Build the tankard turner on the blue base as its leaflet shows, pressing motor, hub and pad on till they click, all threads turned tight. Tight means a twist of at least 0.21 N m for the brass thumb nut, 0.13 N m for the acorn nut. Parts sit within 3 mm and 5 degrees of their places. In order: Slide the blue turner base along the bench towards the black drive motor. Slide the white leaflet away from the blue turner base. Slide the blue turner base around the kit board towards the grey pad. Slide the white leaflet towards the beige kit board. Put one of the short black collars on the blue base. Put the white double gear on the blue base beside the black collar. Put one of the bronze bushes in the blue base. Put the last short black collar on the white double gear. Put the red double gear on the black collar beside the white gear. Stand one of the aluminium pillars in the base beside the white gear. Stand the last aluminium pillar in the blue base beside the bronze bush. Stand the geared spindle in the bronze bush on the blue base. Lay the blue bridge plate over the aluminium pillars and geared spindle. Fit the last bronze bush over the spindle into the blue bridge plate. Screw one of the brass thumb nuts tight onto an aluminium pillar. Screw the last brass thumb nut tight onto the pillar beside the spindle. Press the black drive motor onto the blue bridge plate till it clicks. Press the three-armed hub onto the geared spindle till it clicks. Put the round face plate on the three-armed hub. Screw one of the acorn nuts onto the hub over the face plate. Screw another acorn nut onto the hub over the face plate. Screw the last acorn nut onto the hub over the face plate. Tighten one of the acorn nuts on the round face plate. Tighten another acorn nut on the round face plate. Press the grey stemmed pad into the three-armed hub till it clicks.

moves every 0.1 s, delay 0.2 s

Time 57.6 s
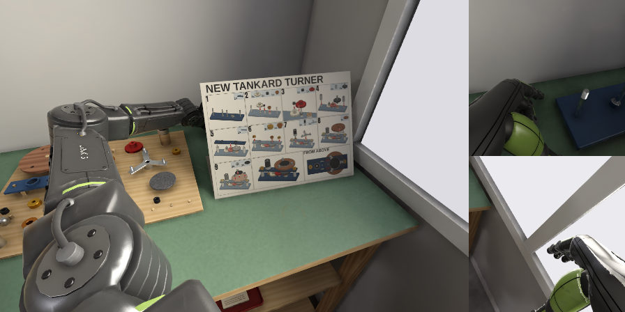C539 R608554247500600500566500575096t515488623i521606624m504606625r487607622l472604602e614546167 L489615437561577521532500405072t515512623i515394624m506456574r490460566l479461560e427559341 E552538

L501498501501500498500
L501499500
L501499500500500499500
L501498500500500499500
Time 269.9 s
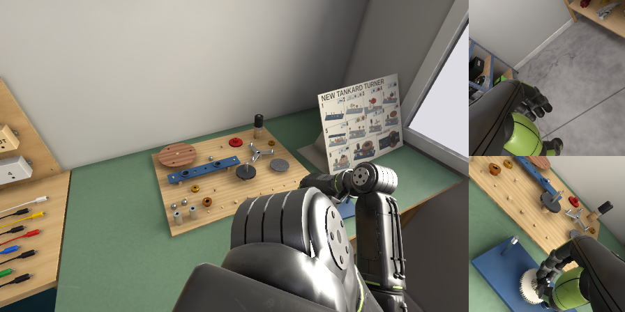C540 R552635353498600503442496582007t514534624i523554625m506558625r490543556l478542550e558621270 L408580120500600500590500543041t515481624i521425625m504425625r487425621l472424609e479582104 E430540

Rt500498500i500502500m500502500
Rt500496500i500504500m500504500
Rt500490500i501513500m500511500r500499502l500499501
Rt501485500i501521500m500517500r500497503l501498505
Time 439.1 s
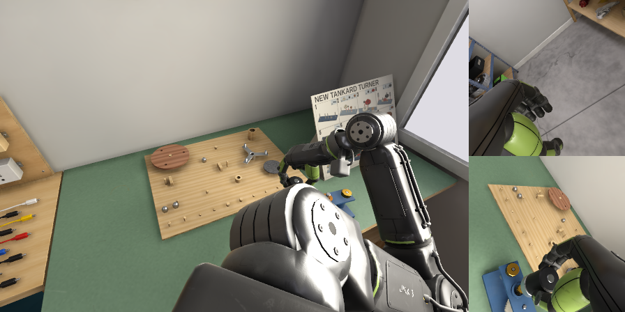C540 R538609349500600500418500557027t516525624i524567625m507567625r490543556l478542551e575607283 L408579120500600500590500543041t515481624i521425625m504425625r487425621l472424609e479582104 E430540

R499504501
R499504501
R499505501
R499505501
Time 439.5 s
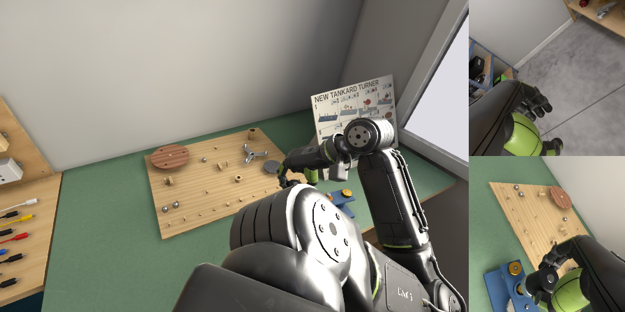C540 R538611349500600500418500557027t516525624i524567625m507567625r490543556l478542551e574608282 L408579120500600500590500543041t515481624i521425625m504425625r487425621l472424609e479582104 E430540

R499504501
R500504501
R500505500
R499505500
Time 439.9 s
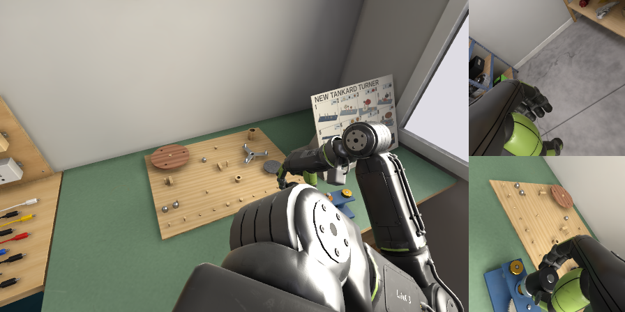C540 R538614349500600500418500557027t516525624i524567625m507567625r490543556l478542551e573609280 L408579120500600500590500543041t515481624i521425625m504425625r487425621l472424609e479582104 E430540

R499505501
R499504501
R499504501
R499505501
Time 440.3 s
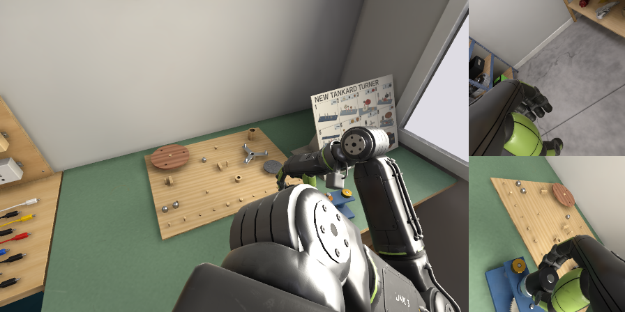C540 R538617349500600500418500557027t516525624i524567625m507567625r490543556l478542551e572610279 L408579120500600500590500543041t515481624i521425625m504425625r487425621l472424609e479582104 E430540

R499505501
R499504500
R499504500
R499505501
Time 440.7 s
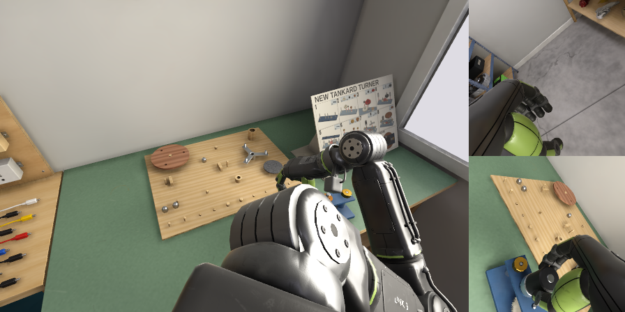C540 R538619349500600500418500557027t516525624i524567625m507567625r490543556l478542551e571611278 L408579120500600500590500543041t515481624i521425625m504425625r487425621l472424609e479582104 E430540

R499505501
R499505501
R499499501
hold
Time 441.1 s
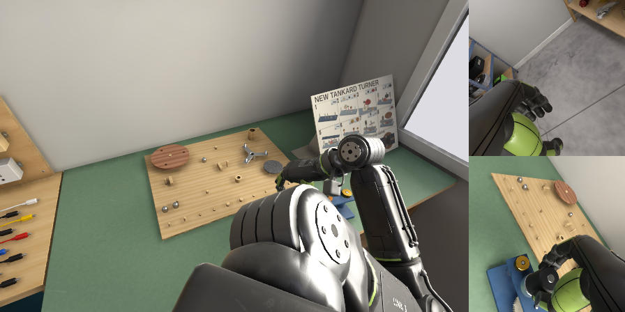C540 R538621349500600500418500557027t516525624i524567625m507567625r490543556l478542551e571612277 L408580120500600500590500543041t515481624i521425625m504425625r487425621l472424609e479582104 E430540

hold
hold
hold
hold
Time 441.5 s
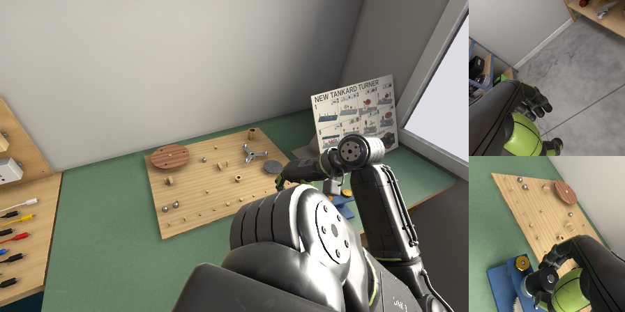C540 R538620349500600500418500557027t516525624i524567625m507567625r490543556l478542551e571612277 L408579120500600500590500543041t515481624i521425625m504425625r487425621l472424609e479582104 E430540

R500500501
R500503501
R499505501
R499507501
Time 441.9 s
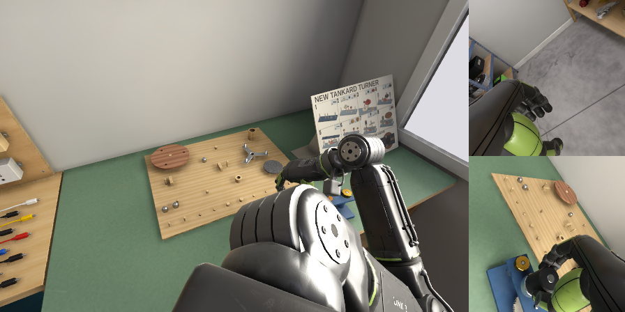C540 R538620349500600500418500557027t516525624i524567625m507567625r490543556l478542551e571612277 L408579120500600500590500543041t515481624i521425625m504425625r487425621l472424609e479582104 E430540

R500509501
R500511501
R499513501
R500500502499500500500i497480493
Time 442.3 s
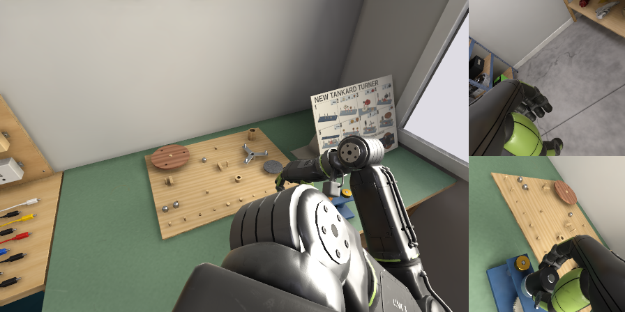C540 R538621349500600501418500557027t516525624i524567625m506567624r490543556l478542551e571612277 L408580121500600500590500543041t515481624i521425625m504425625r487425621l472424609e479582104 E430540

R500499501
hold
hold
hold
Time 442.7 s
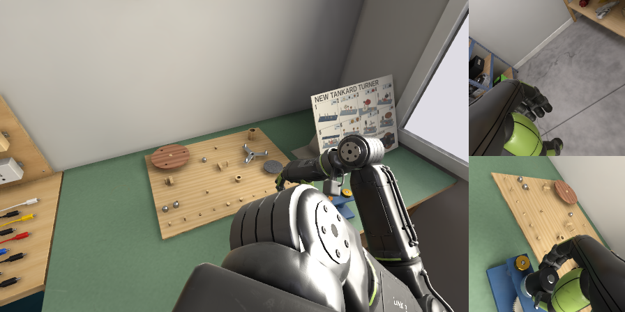C540 R538621349500600500418500557027t516524624i523567625m506567624r490543556l478542551e571612277 L408579121500600500590500543041t515481624i521425625m504425625r487425621l472424609e479582104 E430540

hold
Rt502525492i499487496m499488496
Rt500504499i500498499m500498499
Rt500498500i500502500m500502500
Rt500496500i499504500m501504500
Rt500492499i499508500m500508500r500499501l500499501
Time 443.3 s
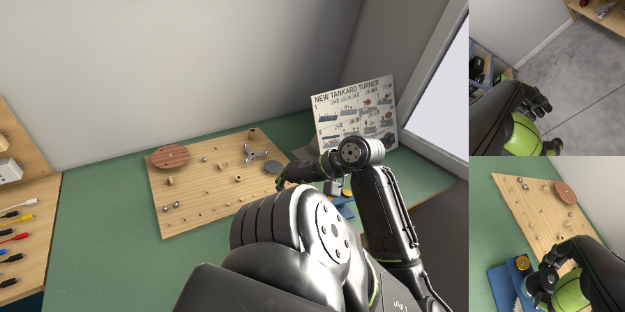C540 R538621349500600501418500557030t516523624i524568625m506568624r490543556l478542551e571612277 L408579120500600500590500543041t515481624i521425625m504425625r487425621l472424609e479582104 E430540

Rt500491500i500511500m500511500r500499502
Rt500495500i500507500m500507500r500498506l501498505
R499500501t499499501i500502501m500502501r500499504l500499503
Ri500499500r500497504l500500504
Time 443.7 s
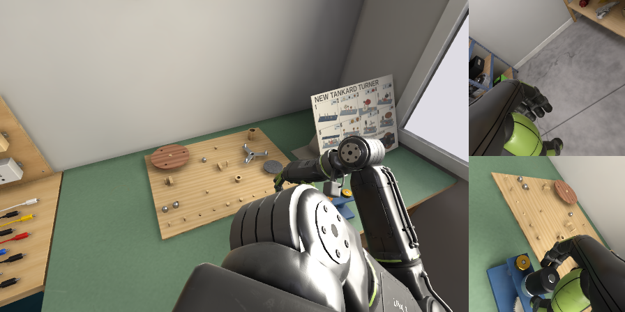C540 R538621349500600500418500557049t516514624i523578625m506578625r490542558l478541553e571612277 L408579120500600500590500543041t515481624i521425625m504425625r487425621l472424609e479582104 E430540

Rt499502500r500499505l500499504
R499497501t500501500l501499504
R499489501
R499479501
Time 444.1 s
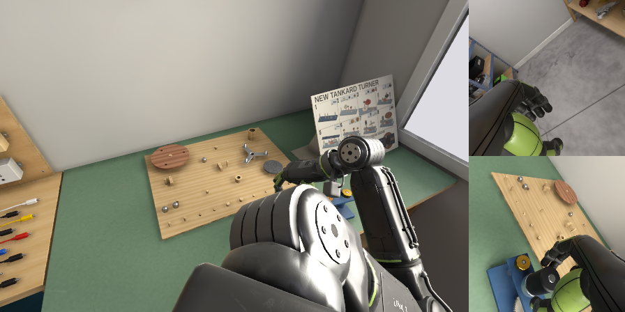C540 R538621349500600500418500557046t515516624i523577625m506577626r490540564l478539558e571612277 L408579120500600500590500543041t515481624i521425625m504425625r487425621l472424609e479582104 E430540

R499471501r500500501l500500501
R499469501
R499475501
R500483501
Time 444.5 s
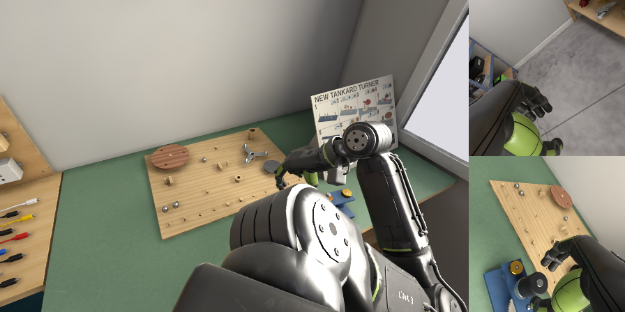C540 R538610349500600501418500557046t515516624i523577625m506577626r490540566l479539560e576607282 L408579120500600500590500543041t515481624i521425625m504425625r487425621l472424609e479582104 E430540

hold
R499498501
hold
hold
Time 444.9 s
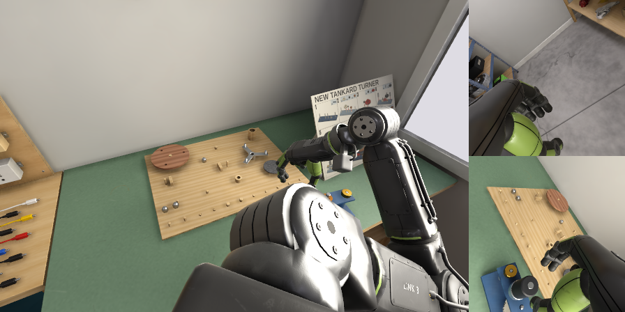C540 R538605349500600500418500557046t515516624i523577625m506577626r490540566l478539560e578604284 L408579120500600500590500543041t515481624i521425625m504425625r487425621l472424609e479582104 E430540

R499500502
R499500507499502500500
R497502517498505501500e497503513
R495504530497510503500e495504523
R493506542496514503500e494503532
R490507553495518503500e492500541
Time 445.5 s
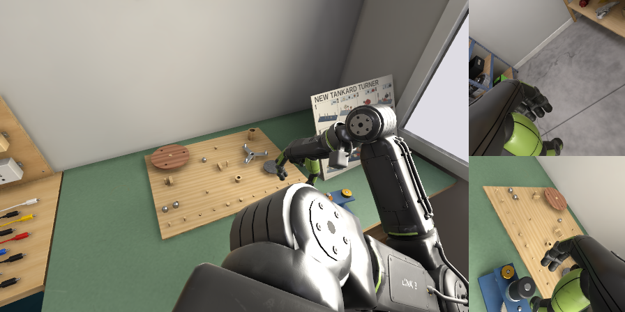C540 R537606354499600498421500561046t515516624i523577625m506577626r490540566l478539560e576605291 L408580120500600500590500543041t515481624i521425625m504425625r487425621l472424609e479582104 E430540

R486507560494521502500e489497546
R483507566495523500500e485494550
R482505567497524499500e482491550
R481501567499525497500e480488549
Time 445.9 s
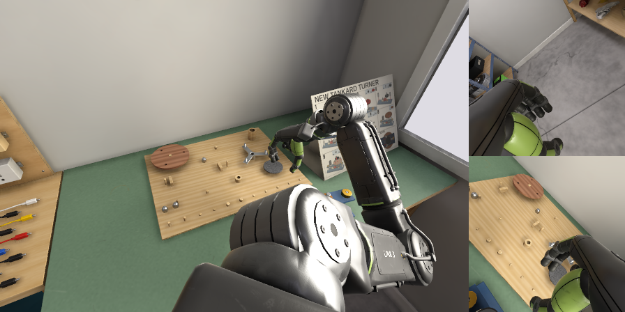C540 R532609376493599490441504580046t515516624i523577625m506577626r490540566l478539560e572603310 L408579120500600500590500543041t515481624i521425625m504425625r487425621l472424609e479582104 E430540

R483497563501525496500e480484546
R485493558504523495500e480482541
R488490551506521495500
R491488541506517495500
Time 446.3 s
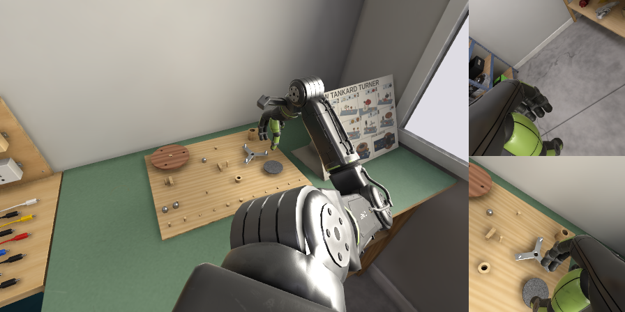C541 R525610404494599490473508596046t515516624i523577625m506577626r490540566l478539560e563597330 L409579120500600500590500543041t515481624i521425625m504425625r487425621l472424609e480582103 E430540

R494489531506513496500
R496492519505509497500
R498495508
R499498502
